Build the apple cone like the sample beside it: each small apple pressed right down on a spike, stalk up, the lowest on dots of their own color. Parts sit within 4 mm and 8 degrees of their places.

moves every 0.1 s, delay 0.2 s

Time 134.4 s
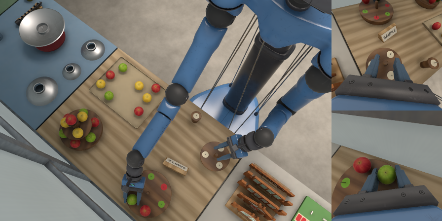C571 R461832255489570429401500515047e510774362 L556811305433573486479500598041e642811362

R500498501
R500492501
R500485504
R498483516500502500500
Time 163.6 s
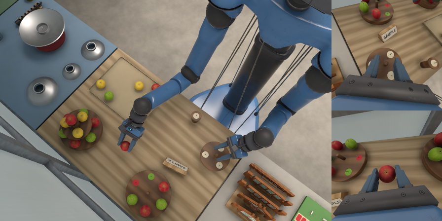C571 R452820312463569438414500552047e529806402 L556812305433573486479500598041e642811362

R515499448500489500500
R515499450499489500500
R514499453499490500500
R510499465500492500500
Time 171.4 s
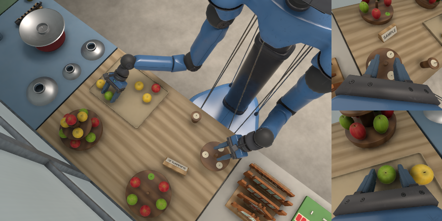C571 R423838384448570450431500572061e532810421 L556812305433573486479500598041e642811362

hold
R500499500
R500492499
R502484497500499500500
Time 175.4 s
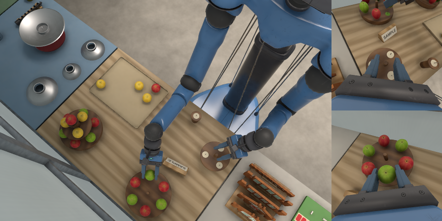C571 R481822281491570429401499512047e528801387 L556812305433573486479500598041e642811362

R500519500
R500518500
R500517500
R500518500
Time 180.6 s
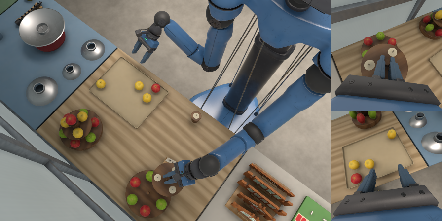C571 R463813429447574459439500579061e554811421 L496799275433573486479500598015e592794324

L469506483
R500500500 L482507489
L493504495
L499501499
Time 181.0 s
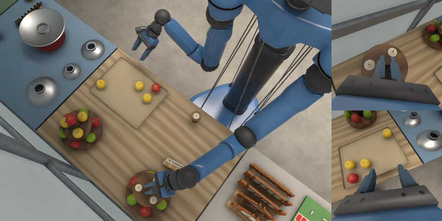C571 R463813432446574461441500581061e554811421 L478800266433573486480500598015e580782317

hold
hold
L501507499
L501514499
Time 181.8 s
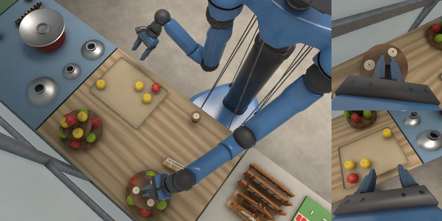C571 R463813432446574461441499581061e554811421 L476807264433573486479500598015e580781317

L500516501
L500513501
L500508500
hold
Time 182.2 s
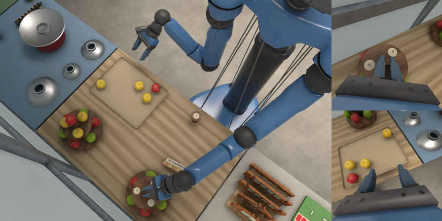C571 R463813432446574461441499581061e554811421 L476814264433573486479500598015e580783317

hold
hold
L501502500500500500513
hold
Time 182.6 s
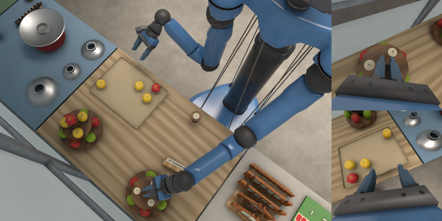C571 R463813432446574461441500581061e554811421 L476816264433573486479500598015e581783318

hold
L500502500
hold
hold
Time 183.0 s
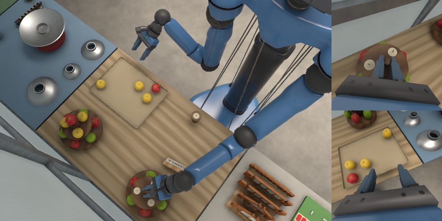C571 R463813432446574461441500581061e554811421 L476816264433573486479500598026e581783318

L500497500
L500491500
L500482500500501500500
L500467501500503500500
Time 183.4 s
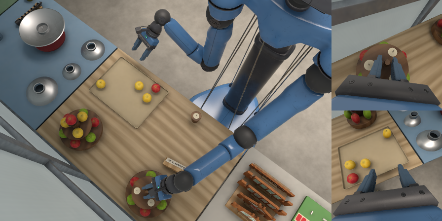C571 R463813432446574461441500581061e554811421 L476815264433573486479500598028e581783318

L500456505500506500533
L500456518501508500500
L499462533501509500500
L499478546500509500500
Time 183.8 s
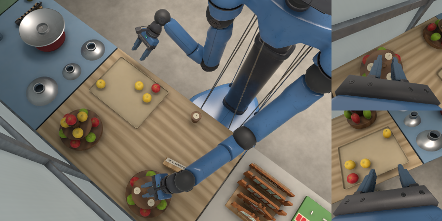C571 R463813432446574461441499581061e554811421 L476800266432573490485500599028e579780316

L499492554500510501500
L498499558501510501500
L498500558501510500500
L499500557500509500500
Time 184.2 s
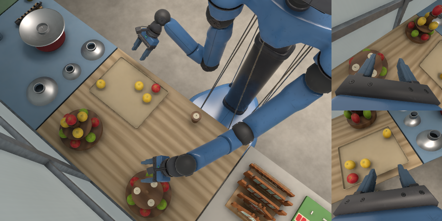C571 R463813432446574461441500581061e554811421 L476792286431572500500500600061e579783321

L499500556500509501500
L499500556501510501500
L499500556501510500500
L499500556500509500500
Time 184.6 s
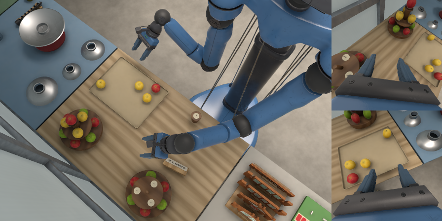C571 R463813432446574461441499581061e554811421 L475792312431572510514500599061e580789331

L499500556500509501500
L499500556501510501500
L500499557501510500500
L500500557500510500500
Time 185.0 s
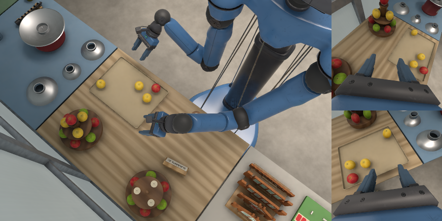C571 R463813432446574461441499581061e554811421 L474792336432571520528500596061e580792340

L499500556500510501500
L499500556500509501500
L500502555501509501500
L500514550501510501500
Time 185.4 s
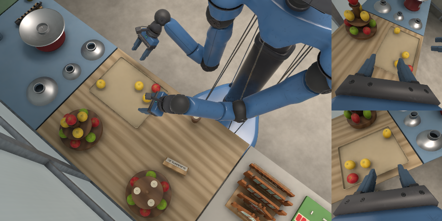C571 R463813432446574461441499581061e554811421 L474792361436571530541500591061e580792349

L500528541500510500500
L501541525500509500500
L501550510501509501500
L501553502501509501500
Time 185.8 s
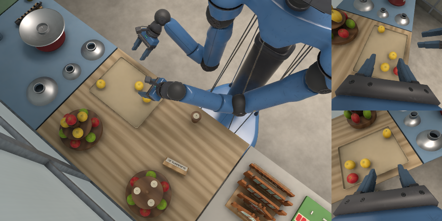C571 R463813432446574461441500581061e554811421 L474801382440570539554500584061e581793356

L502549500500508501500
L502536500500506500500
L501522500500504500500
L500510500
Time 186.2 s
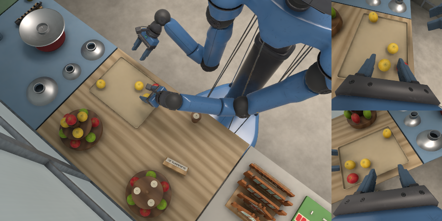C571 R463813432446574461441499581061e554811421 L474823383445570546564500577061e585796356

hold
hold
hold
hold
L499505501
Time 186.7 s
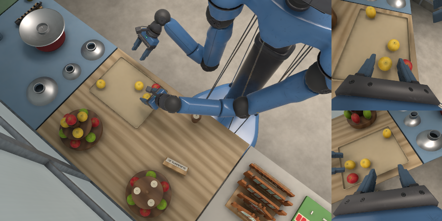C571 R463813432446574461441499581061e554811421 L474827383446569548566500575061e585797355

L498512502
L497519503
L496524504
L497521503
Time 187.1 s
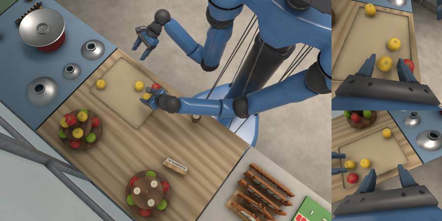C571 R463813432446574461441500581061e554811421 L474830384446570548566500575061e585796355

L498513502
L499506501
hold
hold
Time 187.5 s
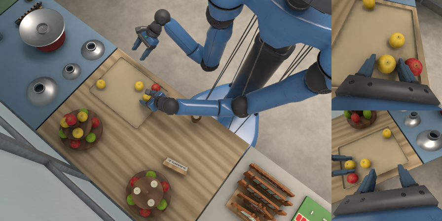C571 R463813432446574461441500581061e554811421 L472838385446570548566500575061e584796356

L500499500500500500480
hold
hold
hold
hold
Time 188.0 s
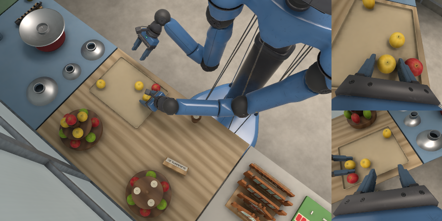C571 R463813432446574461441500581061e554811421 L472838385446569548566500575057e584796356

hold
L500499500
L500492500
L500483499
L500470495500498500500
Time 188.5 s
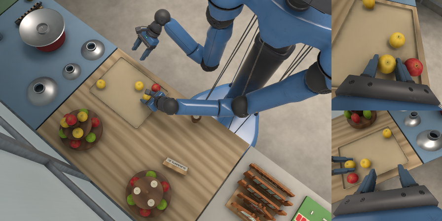C571 R463813432446574461441500581061e554811421 L472838385446570548566500575047e584796356

L499458490500496500500
L498453481500494500500
L497455472500492500500
L497463463500492500500
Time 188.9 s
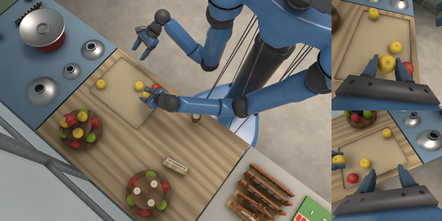C571 R463813432446574461441500581061e554811421 L472823382444569545563500578047e584796355

L497472457500493500500
L496480451500493500500
L496487448500492500500
L496494446500492500500
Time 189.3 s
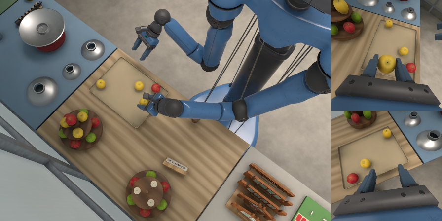C571 R463813432446574461441500581061e554811421 L471809364439569538554500584047e582794351

L496498446500492500500
L496499446500492500500
L496500446500492500500
L496500446500492500500
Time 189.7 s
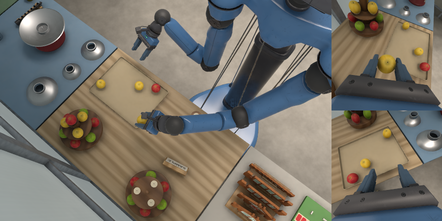C571 R463813432446574461441500581061e554811421 L469806341435569531543500590047e580792342

L496499446499492500500
L497500446499492500500
L497499445500492500500
L497499446500492500500
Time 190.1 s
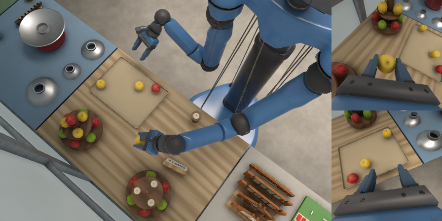C571 R463813432446574461441500581061e554811421 L467806317432570523532500595047e579788333

L496500446500492500500
L497500446500492500500
L497499446499492500500
L497499448499492500500
